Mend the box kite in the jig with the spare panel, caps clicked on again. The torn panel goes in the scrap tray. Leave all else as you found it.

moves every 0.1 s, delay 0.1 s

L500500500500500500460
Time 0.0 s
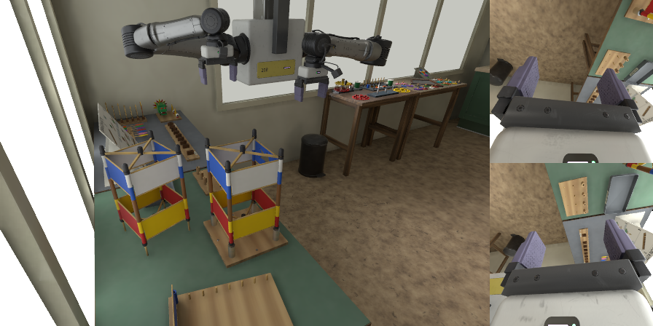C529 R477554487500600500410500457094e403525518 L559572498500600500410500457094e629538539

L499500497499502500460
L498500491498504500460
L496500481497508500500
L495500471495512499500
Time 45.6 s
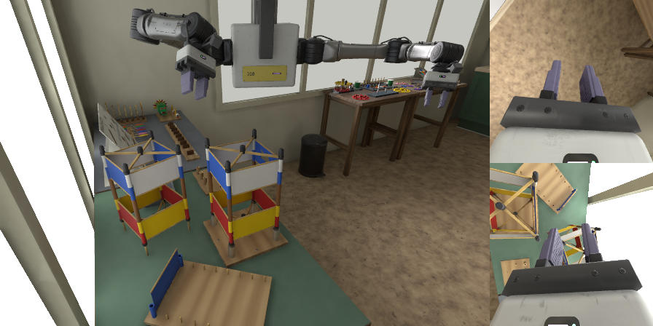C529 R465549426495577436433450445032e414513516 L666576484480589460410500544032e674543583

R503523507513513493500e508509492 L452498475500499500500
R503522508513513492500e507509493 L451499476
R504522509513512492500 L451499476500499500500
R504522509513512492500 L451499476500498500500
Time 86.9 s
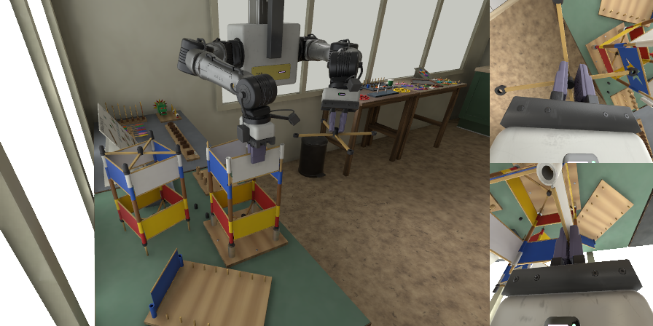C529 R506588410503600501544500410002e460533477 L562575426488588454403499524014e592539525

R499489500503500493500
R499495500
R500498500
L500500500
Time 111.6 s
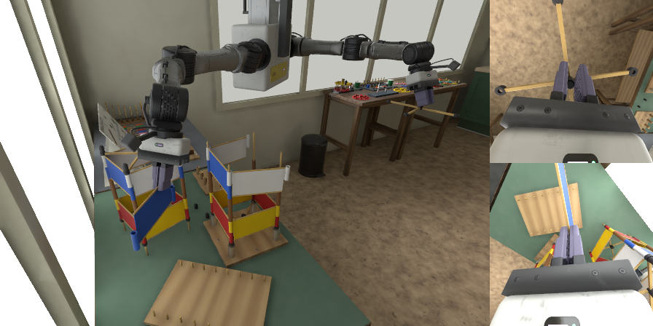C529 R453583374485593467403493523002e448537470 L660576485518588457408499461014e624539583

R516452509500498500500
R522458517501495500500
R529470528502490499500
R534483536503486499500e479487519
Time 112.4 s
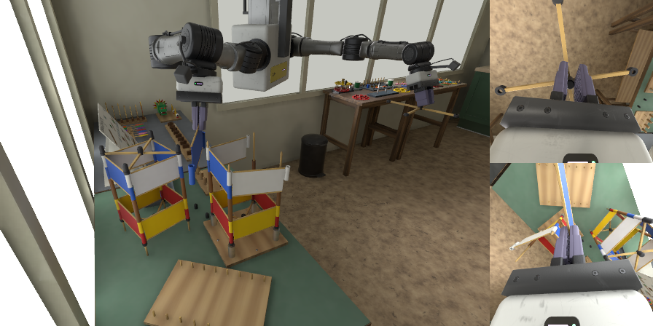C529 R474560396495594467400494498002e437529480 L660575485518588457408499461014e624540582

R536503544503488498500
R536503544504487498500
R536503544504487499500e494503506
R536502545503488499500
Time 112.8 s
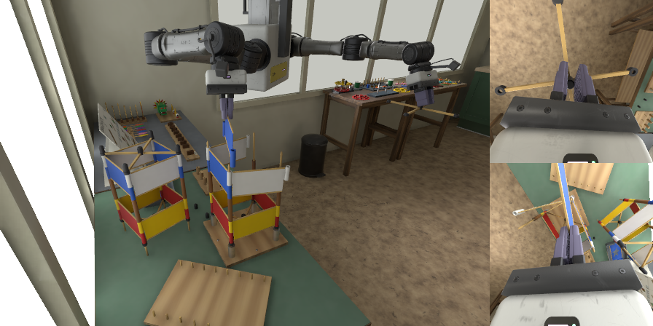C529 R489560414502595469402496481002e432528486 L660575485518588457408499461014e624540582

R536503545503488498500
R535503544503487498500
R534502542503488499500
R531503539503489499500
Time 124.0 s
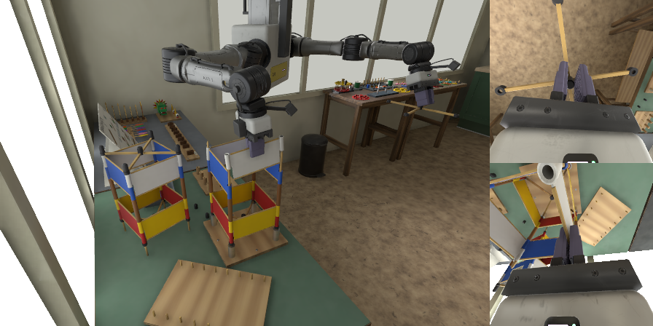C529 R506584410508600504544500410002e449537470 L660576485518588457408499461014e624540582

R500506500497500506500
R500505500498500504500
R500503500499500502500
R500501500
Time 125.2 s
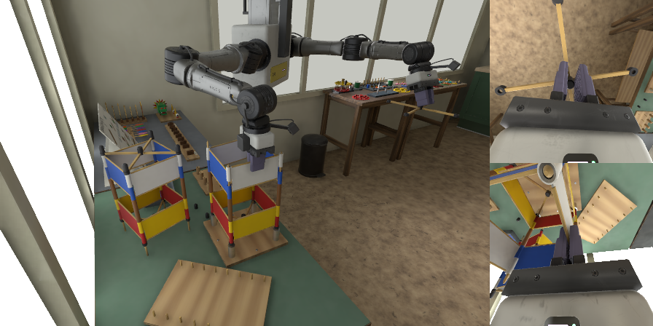C529 R506595410500600500544500410002e451537469 L660575485518588457408499461014e624540582

R500506500
hold
hold
hold
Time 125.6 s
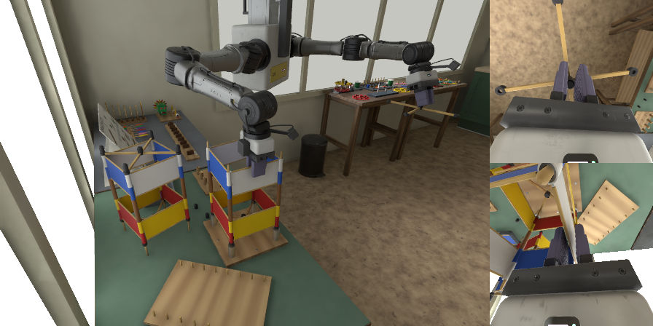C529 R506598410499600500544501410020e451538468 L660576485518588457408499461014e624540582

R500500500
hold
hold
R500493500
R500485500
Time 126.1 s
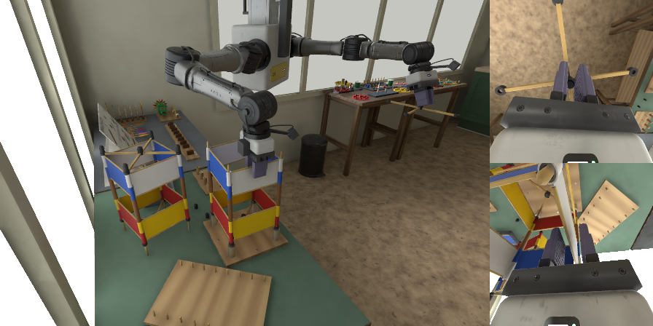C529 R506598410499600500544501410026e451538468 L660575485518588457408499461014e624540582

R499472502500498500500
R497464506500497500500
R489469521500495500500
R481482537500494501500
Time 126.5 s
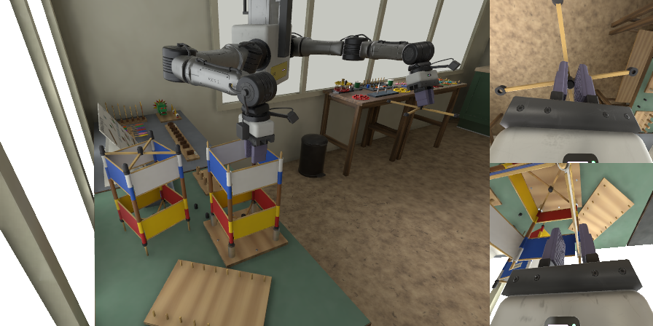C529 R505586412499600500547500412026e449536470 L660575485518588456408499461014e624540582

R476492547500494501500e465485531
R476498549500494501500e465488534
R476501548500493500500
R476503548501493500500
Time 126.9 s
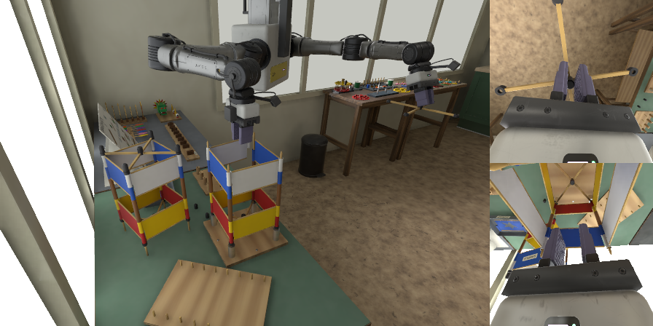C529 R496582429498600499554500416026e435530482 L659575485518588457408499461014e624539582

R478509544501494501500
R482516537500496501500
R489518523500497500500
R495516509
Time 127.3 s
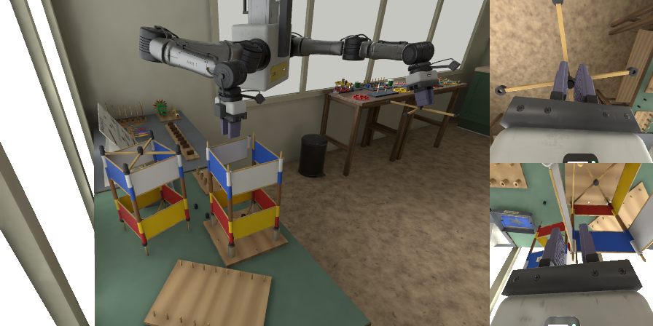C529 R487586447497600498561501421026e425525496 L659576485518588457408499461014e624539583

R499509501
R500503500
hold
hold
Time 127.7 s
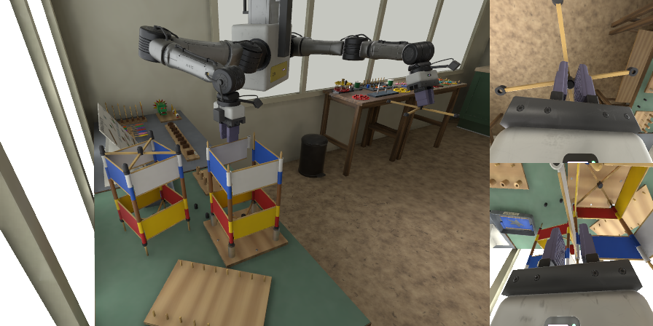C529 R486590449497600499562501422026e424525498 L660575485518588457408499461014e624539583

R500505500
R501510500500501500500
R501515500e502505496
R501517500500501500500e501507496
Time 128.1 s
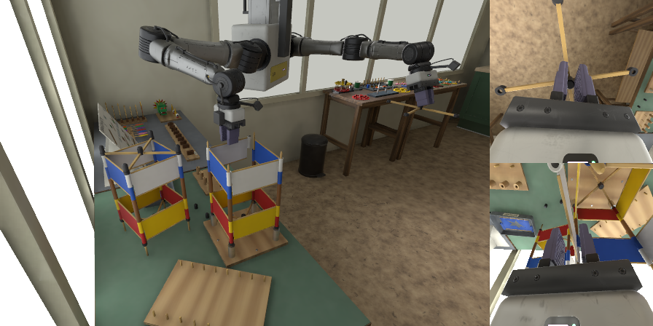C529 R486593449497600499562501421026e424525497 L660575485518588457408499461014e624539583

R500516500
R501512500499501500500
R500507500
hold
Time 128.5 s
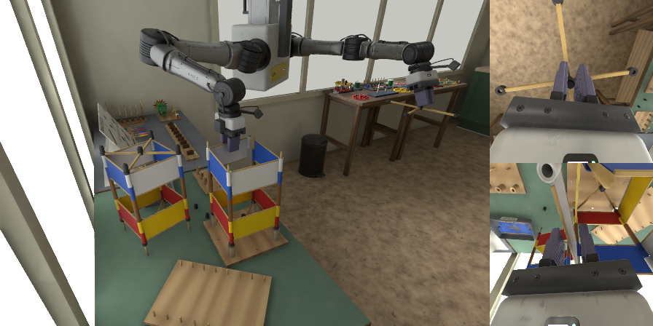C529 R486599449497600498561501421026e425527496 L660575485518588457408499461014e624539582

hold
R500500500500500500474
hold
hold
hold
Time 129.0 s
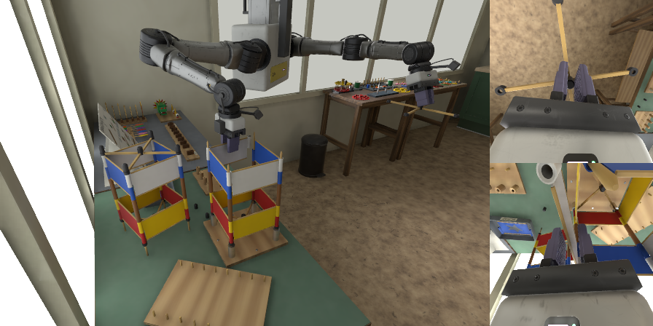C529 R486600449497600498561500420018e425527496 L660576485518588457408499461014e624539582

hold
hold
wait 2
R500499500
R500494500501500498500
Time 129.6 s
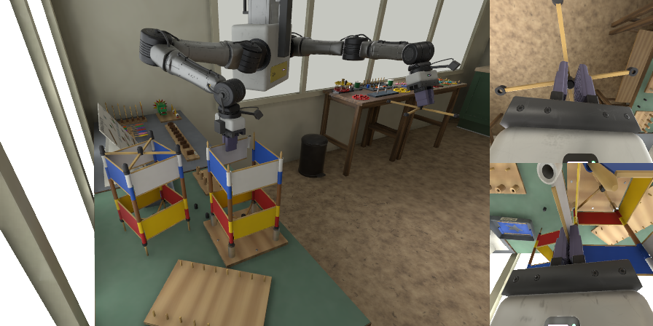C529 R486600449497600498561500420002e425527496 L660576485518588457408499461014e624539582

R500487500502499497500
R500480500
R500474499501500499500
R500474498503502497500
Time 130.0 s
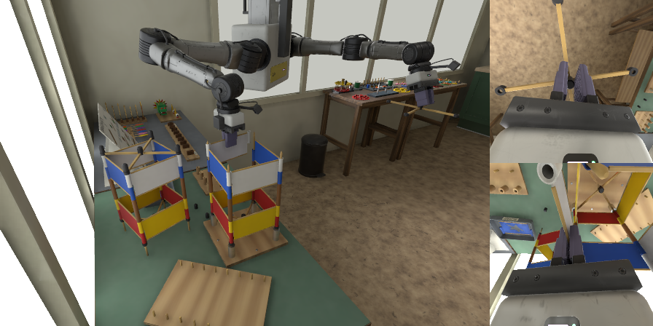C529 R486594449500600500561500421002e424526498 L660576485518588457408499461014e624539583

R501477496505505494500
R503483493505510493500
R504489491504514495500e500505498
R504495493502512497500
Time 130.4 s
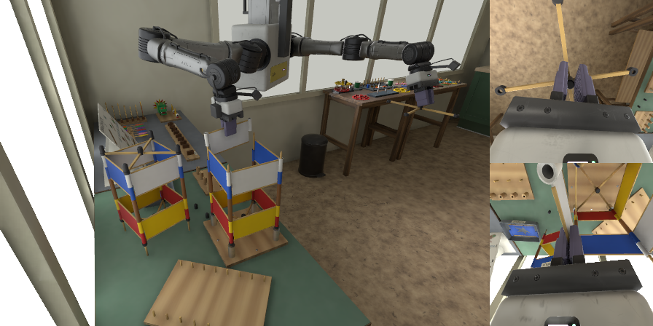C529 R487585448506600504557500418002e423526499 L660576485518588457408499461014e624539583

R503499496500508499500
R502501498
R501501499500501500500
hold
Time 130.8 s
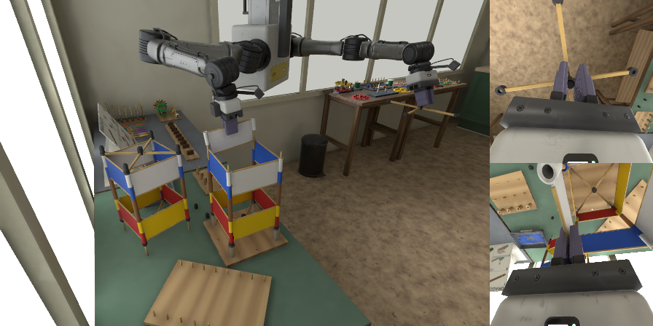C529 R488583446510599505544500410002e424527498 L660575485518588457408499461014e624540582

R499500500
hold
hold
R499500500499500502500
R499501500498499503500
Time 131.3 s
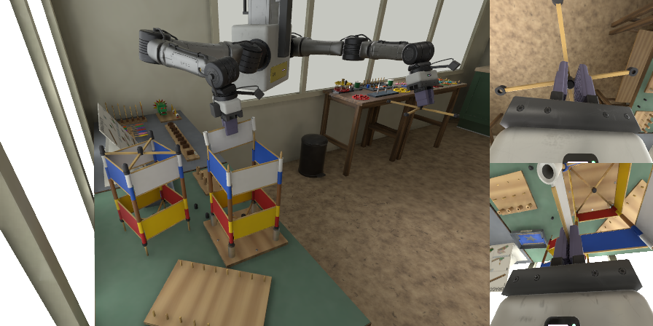C529 R488584445510599506544501410002e424527498 L660575485518588457408499461014e624540582

R500503500497499505500
R500505500497500506500
R500506500497500506500
R500505500498500504500
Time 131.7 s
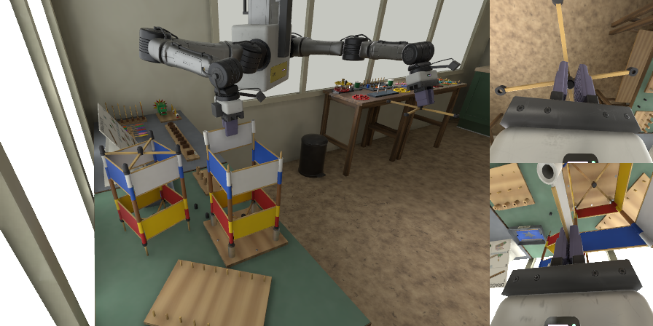C529 R488584445505600502544500410002e425526497 L660576485518588457408499461014e624540582

R501503500499500502500
hold
R500500500
hold
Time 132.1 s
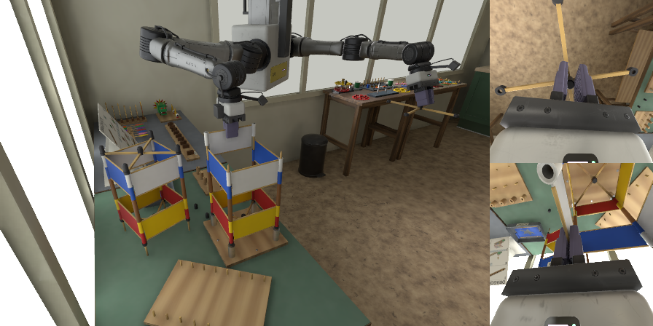C529 R488586445500600500544500410002e426525496 L660575485518588457408499461014e624540582

R500501500
R500507500
R500514500
R500521501
R500525501500500501500
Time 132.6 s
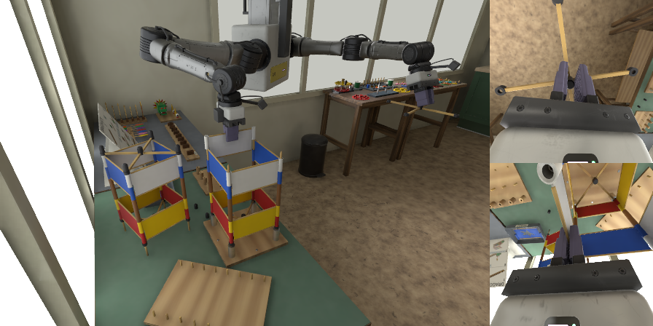C529 R488590445500600500544500410002e426525495 L660575485518588457408499461014e624540582

R500521500
R500513500500500500524
R500506500
hold
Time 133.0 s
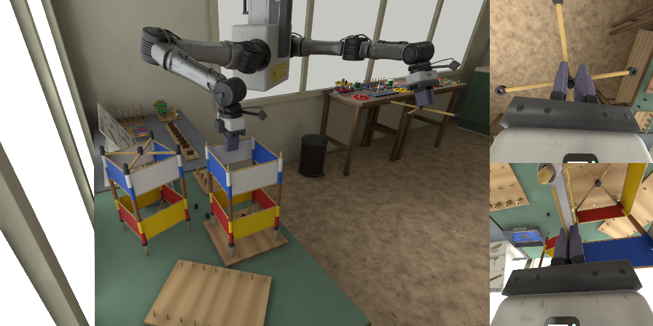C529 R488598446499600500544501410002e427526493 L660575485518588457408499461014e624540582

hold
hold
hold
hold
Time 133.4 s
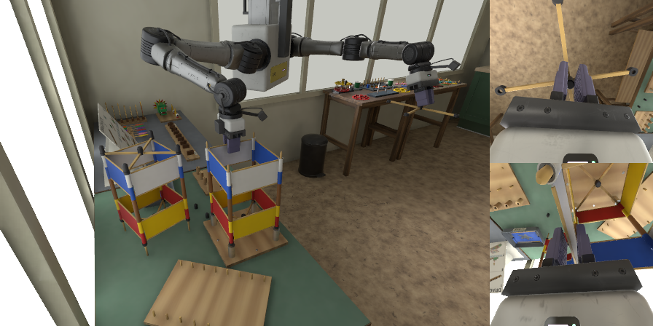C529 R488598446499600500544501410023e427526493 L660575485518588457408499461014e624540582

hold
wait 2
R500493500e498503502
R501484500
R502472501500499500500
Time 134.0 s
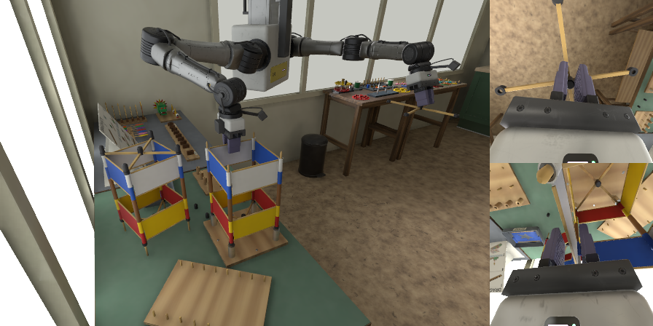C529 R488597446499600500544501410026e427526493 L660575485518588457408499461014e624540582

R506464502500498500506
R522469507500497500500
R539480513500497500500
R549492517500496500500
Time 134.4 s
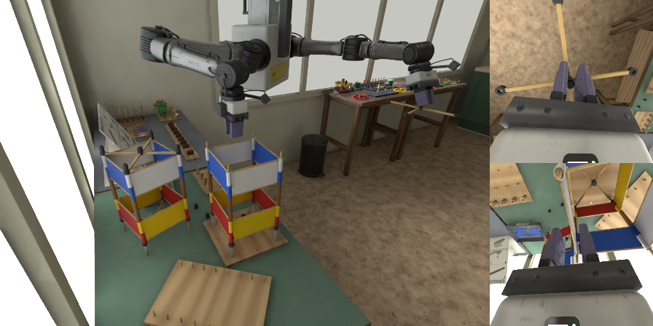C529 R492584447499600500546500411026e427525494 L659576485518588457408499461014e624540582

R551500518500496500500e523512469
R551504518501497500500e528517466
R551504518501497499500
R551504518500496499500
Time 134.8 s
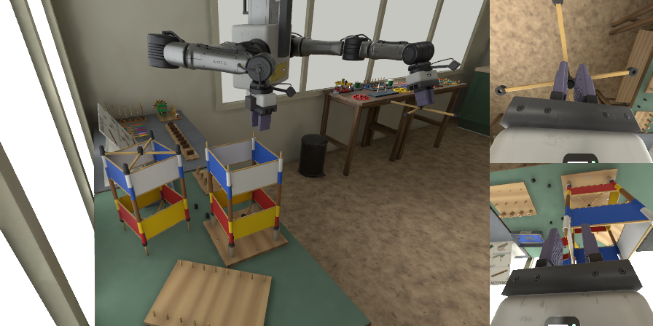C529 R513583454499600500551501414032e437529481 L660576485518588457408499461014e624540582

R550504518500496500500
R551504518500497500500
R551503517500497499500
R551503518500496499500
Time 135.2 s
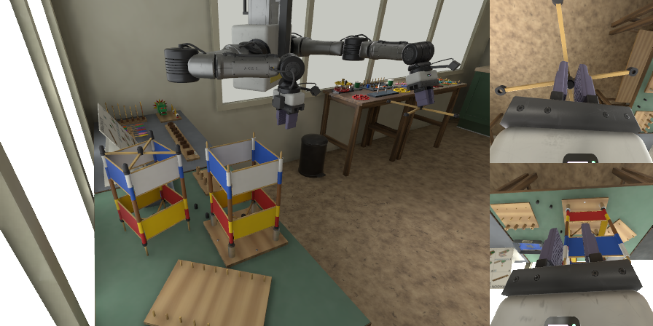C529 R535584462499600500555501417032e454538467 L660575485518588457408499461014e624540582

R550503518500496500500
R548503517500497500500
R543503515500497500500e550517488
R532502511e537510493
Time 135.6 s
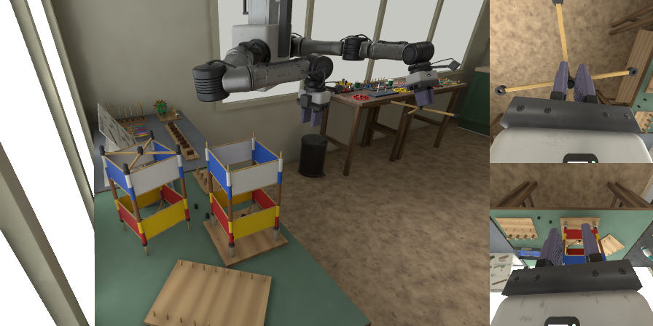C529 R557586469499600500560500420032e477549457 L660575485518588457408499461014e624540582

R520502507e521505496
R509501503500499499500
hold
hold
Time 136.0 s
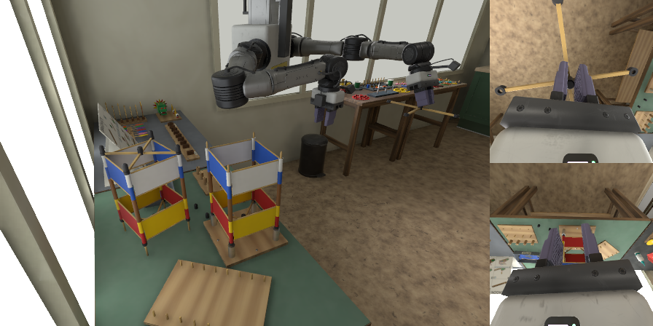C529 R567586472499600500561500421032e488552455 L660576485518588457408499461014e624540582

hold
hold
B500500495
B500500486
B500500476
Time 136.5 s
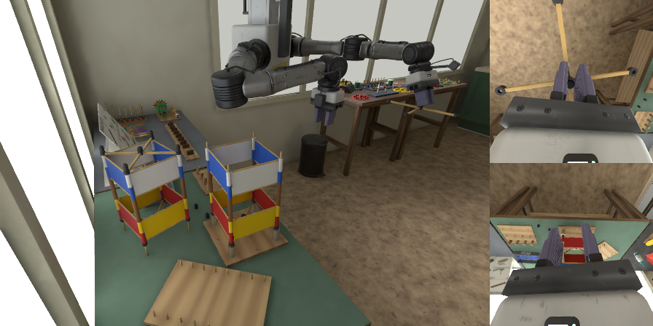C529 R567586472500600500561500421032e487551455 L659575485518588457408499461014e624540582

B500500466
B500500458
B500500450
B500500442
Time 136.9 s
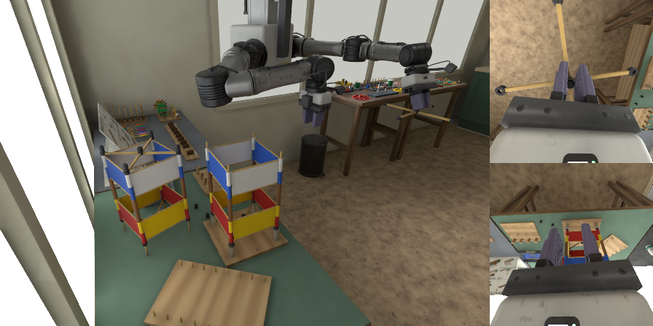C529 R556586469500600500555500416032e473551459 L650575475514588455405499469014e622540572

B500500434
B500500429
B500500425
B500500422
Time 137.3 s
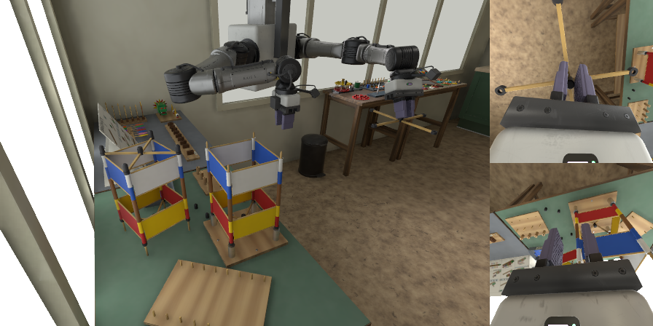C529 R531586465500600500539500408032e447551471 L624575454506588454401499486014e614540554

B500500420
B500500419
B500500419
B500500419
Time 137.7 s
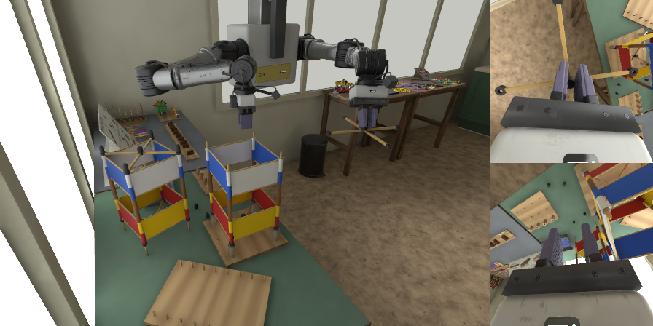C529 R495586468500600500513500401032e417551492 L581575432494588454401499513014e600540534

B500500422
B500500427
B500500431
B500500437
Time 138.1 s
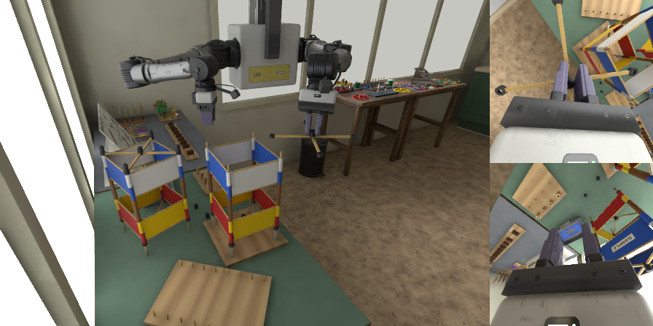C529 R464586478500600500490500400032e394551519 L540575423483588456406499535014e581540517

B500500444
B500500453
B500500462
B500500470
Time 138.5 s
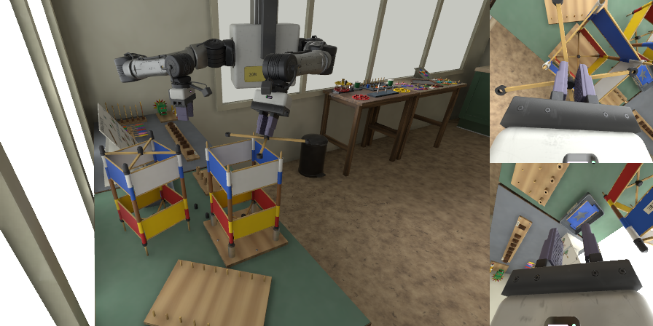C529 R443586489500600500473500404032e382551542 L509576422476588460414499551014e566540508

B500500479
B500500489
hold
hold
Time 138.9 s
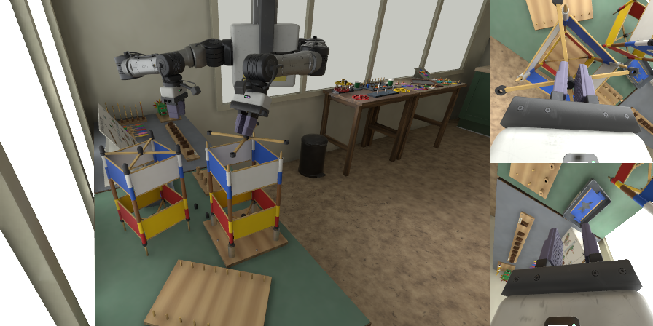C529 R436586495500600500467500406032e378551552 L497576424473588462417499556014e560540506

hold
hold
R500501499 L499500500
R503506496 L496502500500501500500
